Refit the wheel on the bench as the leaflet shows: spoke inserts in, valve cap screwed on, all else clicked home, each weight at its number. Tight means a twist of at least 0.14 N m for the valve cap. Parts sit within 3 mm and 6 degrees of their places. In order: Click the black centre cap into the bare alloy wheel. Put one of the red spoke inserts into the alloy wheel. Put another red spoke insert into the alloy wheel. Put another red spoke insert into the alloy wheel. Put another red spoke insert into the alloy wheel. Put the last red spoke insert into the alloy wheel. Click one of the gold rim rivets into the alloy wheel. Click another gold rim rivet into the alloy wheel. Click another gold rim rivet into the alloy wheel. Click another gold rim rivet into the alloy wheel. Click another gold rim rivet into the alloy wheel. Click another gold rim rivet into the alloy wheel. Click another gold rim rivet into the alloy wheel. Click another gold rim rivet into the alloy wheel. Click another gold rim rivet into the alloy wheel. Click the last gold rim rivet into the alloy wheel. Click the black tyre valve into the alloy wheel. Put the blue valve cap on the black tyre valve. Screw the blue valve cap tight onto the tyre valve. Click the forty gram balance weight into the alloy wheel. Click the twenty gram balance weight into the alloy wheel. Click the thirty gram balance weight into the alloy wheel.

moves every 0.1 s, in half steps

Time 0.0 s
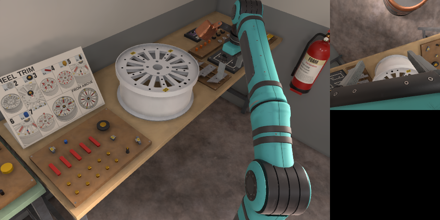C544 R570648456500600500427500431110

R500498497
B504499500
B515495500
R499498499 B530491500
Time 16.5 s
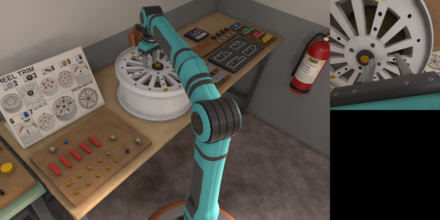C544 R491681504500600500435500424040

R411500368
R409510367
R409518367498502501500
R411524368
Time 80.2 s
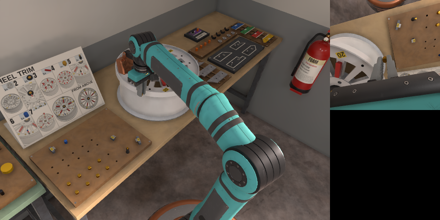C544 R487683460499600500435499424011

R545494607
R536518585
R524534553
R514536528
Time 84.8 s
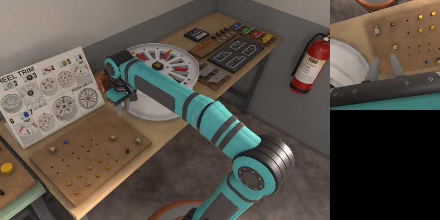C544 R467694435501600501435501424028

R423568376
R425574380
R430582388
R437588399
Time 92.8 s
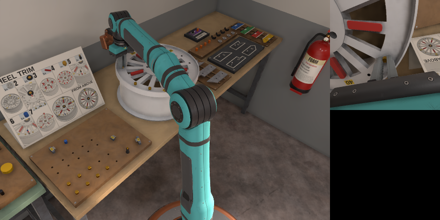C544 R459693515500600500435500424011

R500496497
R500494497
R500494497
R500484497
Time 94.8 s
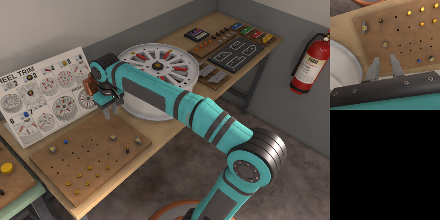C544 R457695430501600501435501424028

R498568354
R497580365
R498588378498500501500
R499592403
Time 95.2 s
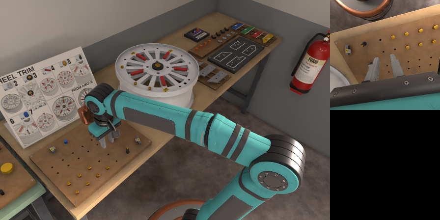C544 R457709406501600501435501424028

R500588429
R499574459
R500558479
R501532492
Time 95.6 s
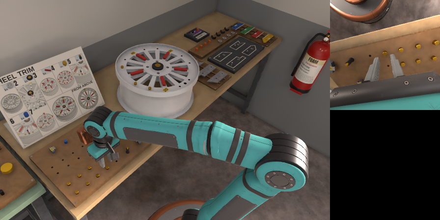C544 R456723396501600501435501424028

R502514496
hold
hold
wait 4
R503498500
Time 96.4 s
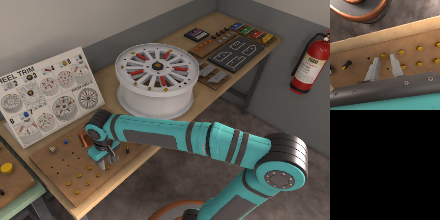C544 R456725396500600500435500424028

hold
hold
hold
R501512502
R501526502
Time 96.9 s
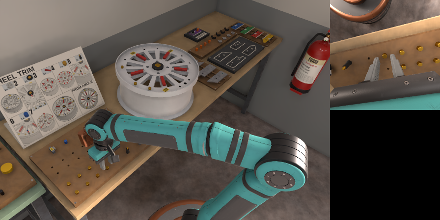C544 R457725396500600500435500424028

R501530502
R503524500
R503514500
R502506499500500500472
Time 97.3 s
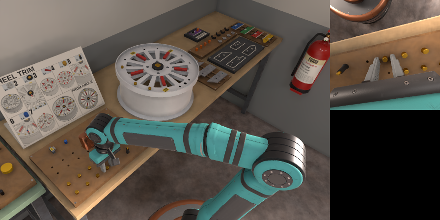C544 R457730396500600500435500424028

R502500499
hold
hold
R502496499
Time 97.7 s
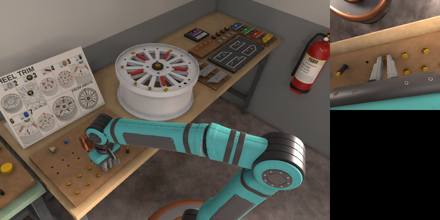C544 R457731396501600500435500424011

R502486499
R503470500
R509448508
R517430520
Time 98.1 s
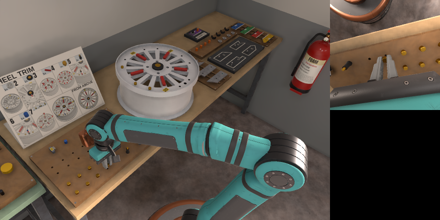C544 R457725397500600500435500424011

R538412544
R556402568
R573402588
R582408598
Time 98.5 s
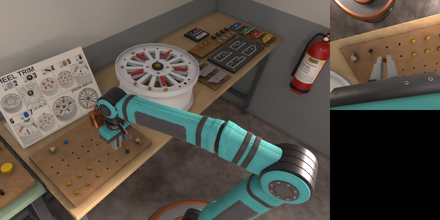C544 R467708409500600499435499424011

R587418604
R591424609
R594430612
R594434615
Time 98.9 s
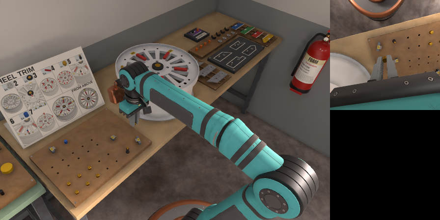C544 R483695429499600499435499424011

R595440616
R598446616
R600452620
R600456620
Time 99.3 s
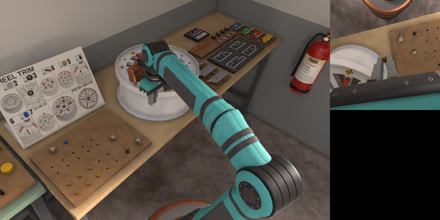C544 R500685450499600499435499424011

R600462622
R600468622
R599480621
R596494615
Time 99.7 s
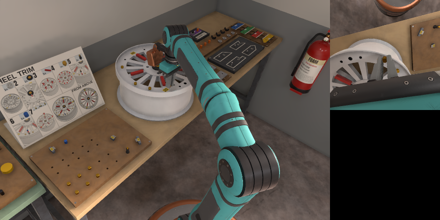C544 R517680472499600499435499424011

R583512600
R566528580
R543538550
R523540527
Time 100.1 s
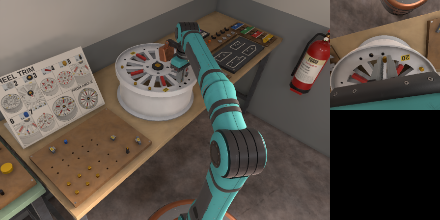C544 R528685485500600499435499424011

R511528509
hold
hold
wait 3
R497498497
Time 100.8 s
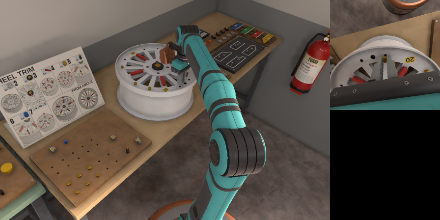C544 R529688486500600500435500424011

hold
hold
hold
R500506497
R500514497
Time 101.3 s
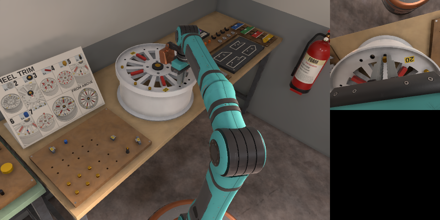C544 R529688486500600500435500424011

R500522497
R500526497
R500524497
R500522497
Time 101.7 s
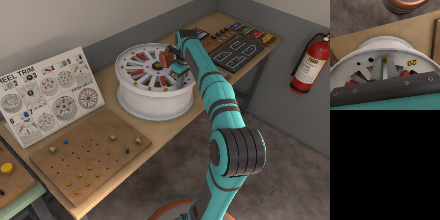C544 R529693486500600500435500424011

R500518497
R500516497500500500500
R500510497
R500502497
R500496497
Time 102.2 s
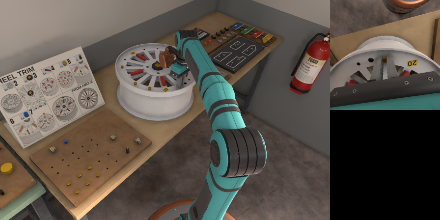C544 R529693486500600500435500424011

R500490497
hold
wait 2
R500492497500500500517
R500494497
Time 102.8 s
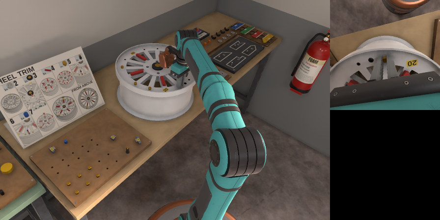C544 R529693486500600500435500424017

hold
R500496497
R500486497
R498474494
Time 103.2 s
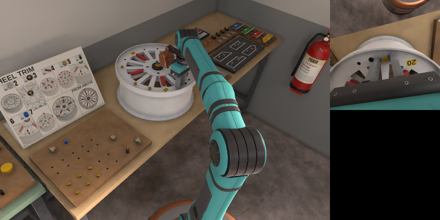C544 R529692486500600500435500424028

R486460483
R467452465
R440458436
R416470411
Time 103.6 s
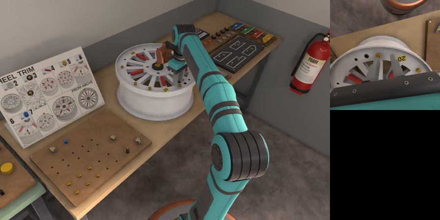C544 R523685481500600500435500424028

R399484395
R394494388
R391504388
R392512387
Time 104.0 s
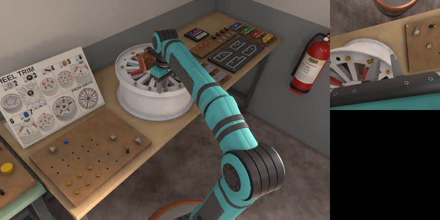C544 R505683462501600500435501424028

R392518387
R392522387500500503500
R394526388
R392530390
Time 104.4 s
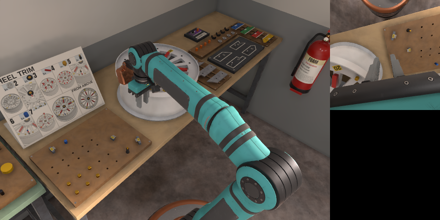C544 R486687442501600501435501424028

R395536390
R393540391
R396546391
R398552393
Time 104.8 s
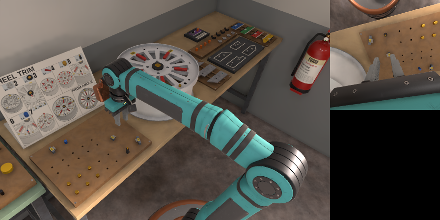C544 R467694423501600501435502424028

R400560396
R403568399
R409578407
R419584414
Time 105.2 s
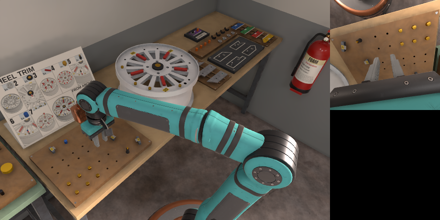C544 R449706405501600501435502424028

R437586433
R456582451
R474570472
R488554486
